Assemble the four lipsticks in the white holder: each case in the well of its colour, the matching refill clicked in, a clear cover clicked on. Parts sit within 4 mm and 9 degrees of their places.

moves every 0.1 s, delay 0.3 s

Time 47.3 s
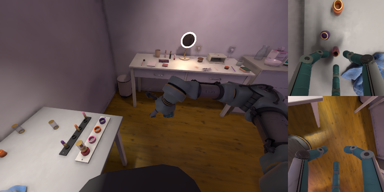C540 R524612348488592538583488555049t500467646i528516646m472517646e602565320 L328631275502600502580497560043t500529647i525485647m474485647e361567212

hold
hold
hold
hold
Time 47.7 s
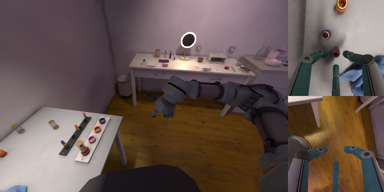C540 R524612348488592538583488555049t500467646i528516646m472517646e602565320 L328632275500600500577500564043t500529647i525485647m474485647e361567212

L502502499
L502507499
L501513499
L501515499
L501515499
L501511498
L501506498
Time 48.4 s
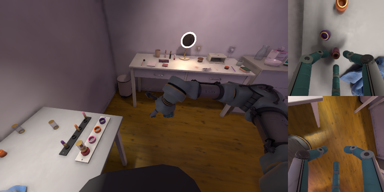C540 R524612348488592538583488555049t500467646i528516646m472517646e602565320 L329635275500600500577500564043t500529647i525485647m474485647e361566213

hold
hold
hold
hold
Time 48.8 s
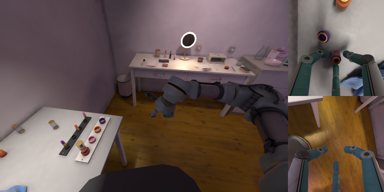C540 R524612348488592538583488555049t500467646i528516646m472517646e602565320 L328641275500600500577500564043t500529647i525485647m474485647e361566214

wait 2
L502497499t500492500i492505500m508504500
Lt500488500i489506500m511506500
Lt500491500i492505500m508505500
L502497498500500501500t500491497i489507495m511507495
L502491498501499504500t500483491i478513486m522513486
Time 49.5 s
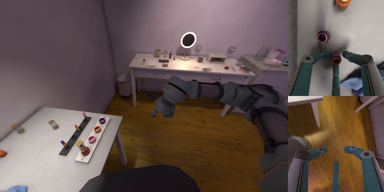C540 R524612348488592538583488555049t500467646i528516646m472517646e602565320 L328641275500600500577500564034t500525647i522487647m478487647e361566214

L504484499503498508500t500478488i473516481m527516481
L511472502505498511500t500478488i473515481m527515481
L520462506507497513500t500477486i472517479m529516479
L533457512508497514500i471517479m530516479
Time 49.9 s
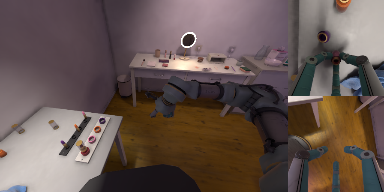C540 R524612348488592538583488555049t500467646i528516646m472517646e602565320 L329639275497600501577502564020t500518646i515491646m484491646e361567213

L543458517509497514500t500477486m530517478
L550463521511497512500t500476486i470518477m531518477
L554468522512497511500i469519476m532518476
L555473523512497509500
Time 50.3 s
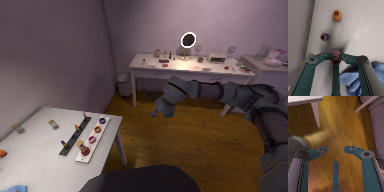C540 R524612348488592538583488555049t500467646i528516646m472517646e602565320 L336626279480598509573508567019t500517645i515491646m484491646e363573205

L556475523512498506500
L557478524512498503500
L558480524512498501500
L558482525511498498500
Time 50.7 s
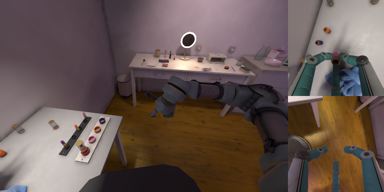C540 R524612348488592538583488555049t500467646i528516646m472517646e601565320 L355615288466591522569509571019t500517645i515491646m484491646e363572206

L557484525510498495500
L557487525508498492500e502446547
L558490525506499490500e507451551
L559493527503499488500e512457557
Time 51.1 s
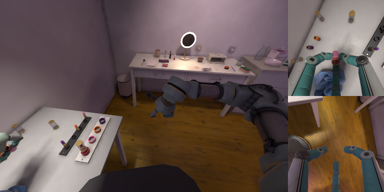C540 R524612348488592538583488555049t500467646i528516646m472517646e601565320 L376608298464587534568499574019t500517645i515491646m484491646e360561216

L559497527500499487500e517459559
L559501528497498486500e522464562
L558506527495498486500e529466562
L557513527492497486500e534469563
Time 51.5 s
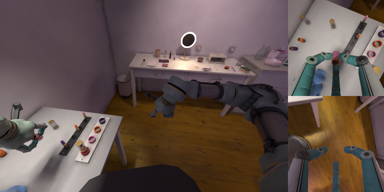C540 R524612348488592538583488555049t500467646i528516646m472517646e601565320 L397605308474588539565486575019t500517645i515491646m484491646e362542235

L554520526489497488500e540475564
L548531524487497489500e538492562
L540539520486497491500e534510557
L528543514485497493500e524523546
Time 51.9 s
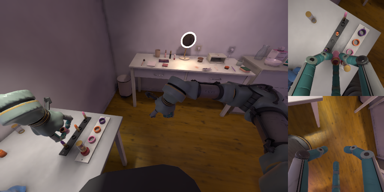C540 R524612348488592538583488555049t500467646i528516646m472517646e601565320 L418609318488594532560482578019t500517645i515491646m484491646e371529257

L516540509485497495500e519526536
L507531504487498496500e517517526
L502520501489498497500e516506519
L501509500493499499500
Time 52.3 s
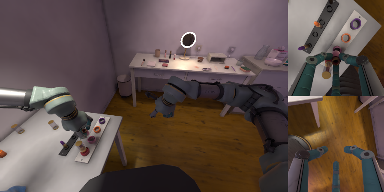C540 R524612348487592538583488555049t500467646i528516646m472517646e601564320 L432624325497599513555491583019t500517645i515491646m484491646e383529278

hold
hold
hold
hold
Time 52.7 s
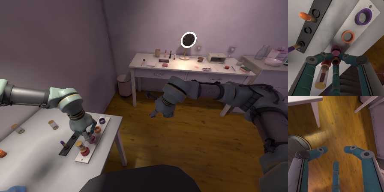C540 R524612348487592538583488555049t500467646i528516646m472517646e601564320 L433631326500600500553500585019t500517645i515491646m484491646e389533286

hold
L499498499
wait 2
L500499499
hold
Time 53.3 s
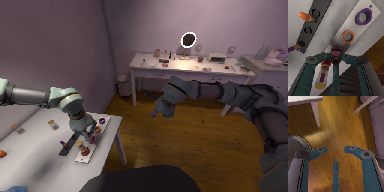C540 R524612348487592538583488555049t500467646i528516646m472517646e601565320 L433631326499600500553501585019t500517645i515491646m484491646e389533286

hold
Li470520476m533517476
hold
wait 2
L501500499500500499500
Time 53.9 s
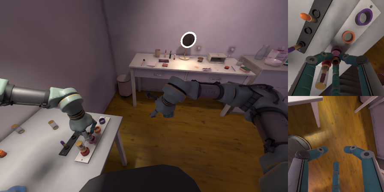C540 R524612348487592538583488555049t500467646i528516646m472517646e601565320 L432631326499600500553501585019t500517645i515491646m485490646e389533286

L501502499
L501504499i469518476m531518476e504501504
L500505499e506499505
L500504499e506499505
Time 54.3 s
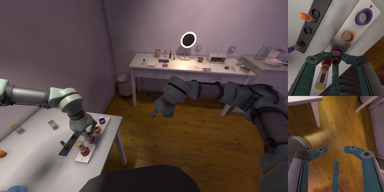C540 R524612348487592538583488555049t500467646i528516646m472517646e601565320 L433631326500600500553500585019t500517645i516492646m485490646e389533286

L500505499e505501505
L501505499e505501505
L500505499e505501505
L500505499i468517476m530519476e505501505
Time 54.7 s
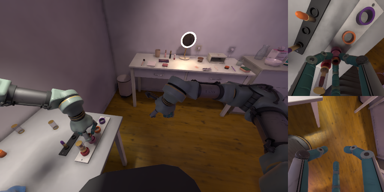C540 R524612348487592538583488555049t500467646i528516646m472517646e601564320 L433633326500600500553500585019t500517645i516492646m485490646e390533287

L500504499e506499505
L500505499
L500504499
L500505499e505501505
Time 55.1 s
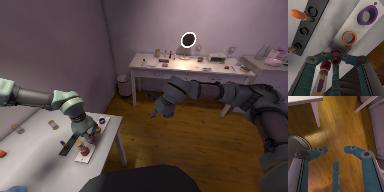C540 R524612348487592538583488555049t500467646i528516646m472517646e601564320 L433636326500600500553500585019t500517645i515491646m484491646e392532289

L500504499
hold
L500499499
hold
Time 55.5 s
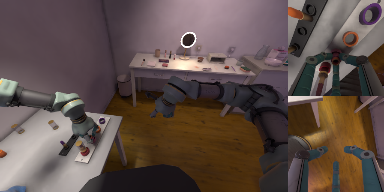C540 R524612348487592538583488555049t500467646i528516646m472517646e601565320 L433638326500600500553500585019t500517645i515491646m484491646e393532290

hold
Li470519476m532517476
hold
L501499499
Lt500481490i476515484m525514484
L501497499t500493497i491505496m509505496
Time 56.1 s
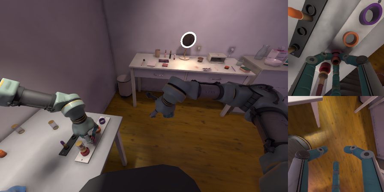C540 R524612348487592538583488555049t500467646i528516646m472517646e601565320 L432638326500600499553500585019t500517645i515491645m484491646e394532290

L500496499t500501500i500499500m499500500
Lt500502500i501499500m498499500
L500497499t500503500i502499500m498499500
L501493499t500503499i503499499m497499499
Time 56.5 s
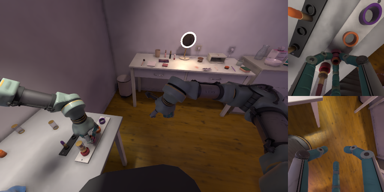C540 R524612348487592538583488555049t500467646i528516646m472517646e601565320 L433638326500600500553500585020t500518645i516491646m484490646e394532290

L500485498501500500500t500508500i508496500m493496500
L499472498505500501500t500507501
L496460497509500502500t500506501
L489452495513500503500
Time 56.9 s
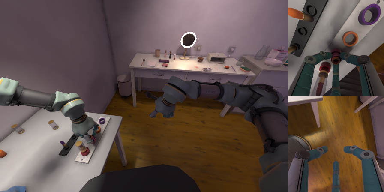C540 R524612348487592538583488555049t500467646i528516646m472517646e601565320 L433637326500600500553500585027t500521645i518489646m481489646e394531290

L479449493516500504500
L467454491517500506500e475475453
L457463490516499507500
L449474489514499509500
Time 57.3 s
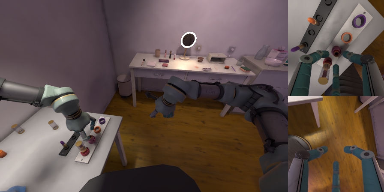C540 R524612348487592538583488555049t500467646i528516646m472517646e601565319 L431624325498600509553493584042t500529646i525485646m475485646e391522282

L444483488513499510500
L443490488511499511500
L442495488509499511500
L442499489505498511500
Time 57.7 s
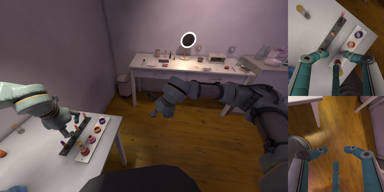C540 R524612348487592538583488555049t500467646i528516646m472517646e601565320 L416610323490595530554480582043t500529646i525485646m475485646e381514264

L442503489503498510500
L442506490500498509500
L442509490497498507500
L442510490495498505500
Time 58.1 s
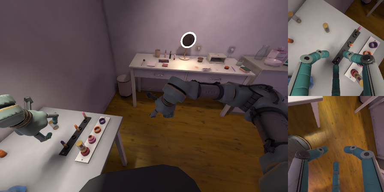C540 R524612348487592538583488555049t500467646i528516646m472517646e601565320 L394608319477589540556478580043t500529646i525485646m475485646e373517247

L443512490493498502500
L443514490491498499500
L443515490490499497500
L444517491489499494500
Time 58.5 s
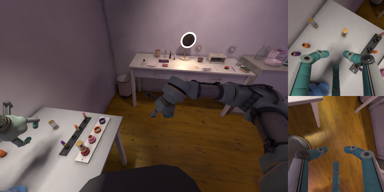C540 R524612348487592538583488555049t500467646i528516646m472517646e601565320 L372611315469587537556485582043t500529646i525485646m475485646e369521238

L445519491488499492500
L446521491488500490500
L449523492488500489500
L456523493488500488500
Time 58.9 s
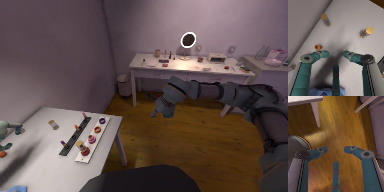C540 R524612348488592538583488555049t500467646i528516646m472517646e601565320 L351618311472592526554493584043t500529646i525485646m475485646e367525236

L466522494489500487500
L479516497491501488500
L489512498493501490500
L497505500496501494500
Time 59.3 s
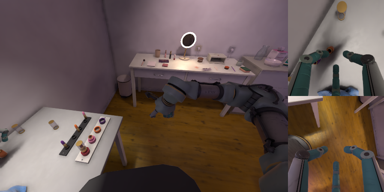C540 R524612348488592538583488555049t500467646i528516646m472517646e601565320 L332627308486598510553499585043t500529646i525485646m475485646e365535245

L500501499
hold
hold
hold
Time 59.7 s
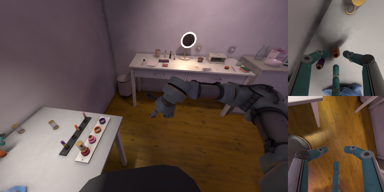C540 R524612348488592538583488555049t500467646i528516646m472517646e602565320 L326633307500600500553500585043t500529646i525485646m475485646e367544256

hold
hold
hold
hold
L502497498
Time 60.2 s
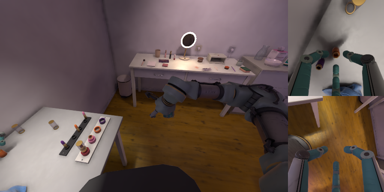C540 R524612348488592538583488555049t500467646i528516646m472517646e602565320 L326633307500600500553500585043t500529646i525485646m475485646e367544256

L503497498
hold
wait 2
L499496494
L496494488
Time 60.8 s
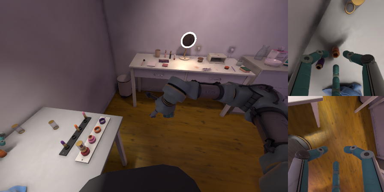C540 R524612348488592538583488555049t500467646i528516646m472517646e602565320 L327633307500600500553500585043t500529646i525485646m475485646e367544256

L491492475
L488492465
L486495460
L487499463
L490503473
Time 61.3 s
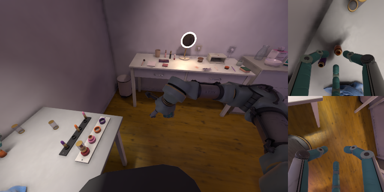C540 R524612348488592538583488555049t500467646i528516646m472517646e602565320 L325632303500600500553500585043t500529646i525485646m475485646e366543252

L495505484
L498503493
hold
hold
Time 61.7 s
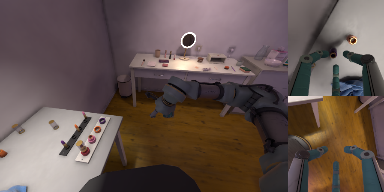C540 R524612348488592538583488555049t500467646i528516646m472517646e602565320 L320632290500600500553500585043t500529646i525485646m475485646e363543241

hold
hold
hold
hold
L502502499
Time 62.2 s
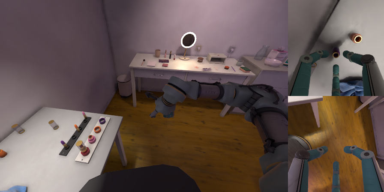C540 R524612348488592538583488555049t500467646i528516646m472517646e602565320 L319633289500600500553500585043t500529646i525485646m475485646e362544240

L502506498
L502512498
L502516498
L501515499
L501511499
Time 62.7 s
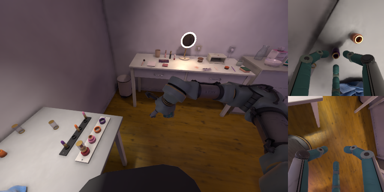C540 R524612348488592538583488555049t500467646i528516646m472517646e602565320 L319635289500600500553500585043t500529646i525485646m475485646e362545241

L501505499
hold
hold
hold
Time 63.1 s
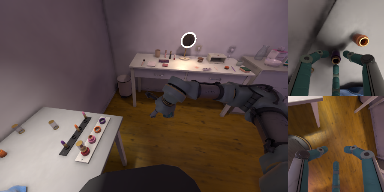C540 R524612348488592538583488555049t500467646i528516646m472517646e602565320 L319641288500600500553500585043t500529646i525485646m475485646e362548243

L502498499
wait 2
Le499505501
hold
L501498498500499500500e499507497
Lt500497500i497502500m503502500e499507497
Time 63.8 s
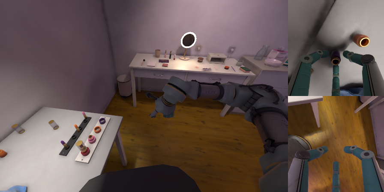C540 R524612348488592538583488555049t500467646i528516646m472517646e602565320 L319641288500600500553500585043t500529646i525485646m475485646e362548243

Lt500489500i490506500m510506500
Lt500489500i490506500m510506500
Lt500498500i496502499m504502499
L502496499t500488494i484509491m516509491
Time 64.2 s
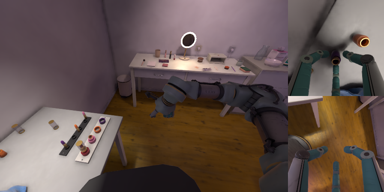C540 R524612348488592538583488555049t500467646i528516646m472517646e602565320 L319641288500600500553500585039t500527646i524486646m476486647e362550241

L502491499t500478488i472516481m528516481
L502484499t500471482i465520472m535520472
L506480497502500504500m534520472
L512479496503499507500t500472482i466519472
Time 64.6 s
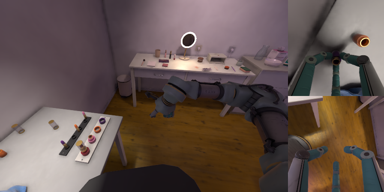C540 R524612348488592538583488555049t500467646i528516646m472517646e602565320 L319641288500600500553500585021t500519645i516491645m484491645e362551241

L516484495504499509500
L517488497505500509500t500472483e498499468
L516491498505500509500e499500473
L517492500505500509500
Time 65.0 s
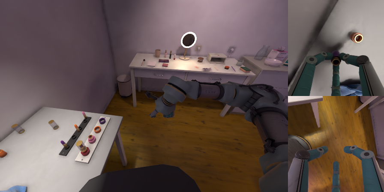C540 R524612348488592538583488555049t500467646i528516646m472517646e602565320 L321634288495600502552501585019t500518645i515491645m485491645e361548234

L522493500506500510500
L528495499507501511500
L534495498508501513500
L542497498509500513500
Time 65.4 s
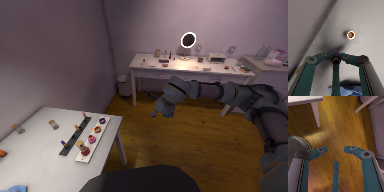C540 R524612348488592538583488555049t500467646i528516646m472517646e602565320 L327632288483598508552502585019t500518645i515491645m485491645e360548223

L549498501511500512500
L552498503511500510500
L551496506510500507500
L549492511508501503500
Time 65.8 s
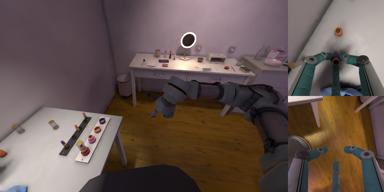C540 R524612348488592538583488555049t500467646i528516646m472517646e601565320 L339631289467593519553502585019t500518645i515491645m485491645e362540218

L545488516506501499500
L541485520504501497500
L537484522504501497500
L532484522504501497500e499585503
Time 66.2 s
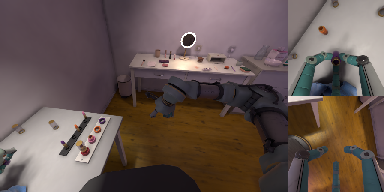C540 R524612348488592538583488555049t500467646i528516646m472517646e601565320 L357630293460587530553496584019t500518645i515491645m485491645e361541218

L529485522504501496500e504587510
L529485523503502496500e507565524
L530486524503502496500e505532531
L531487525503502496500e504513535
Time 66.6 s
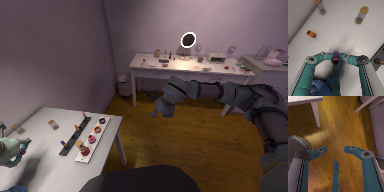C540 R524612348488592538583488555049t500467646i528516646m472517646e601565320 L370624301464587534554489584019t500518645i515491645m485491645e360560219

L531488526504501496500e504505536
L534490528504501496500e506504541
L538492532504502495500e508503545
L542493536504502494500e511504549
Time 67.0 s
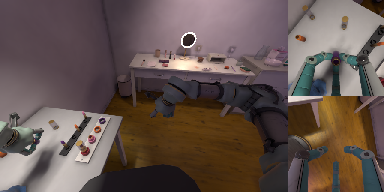C540 R524612348488592538583488555049t500467646i528516646m472517646e601565320 L381620311469587538555483582019t500518645i515491645m485491645e362576228

L544493539504502493500m534519472e514503551
L545494539503502493500e518504552
L544495538500502493500e520505551
L542496535497502492500
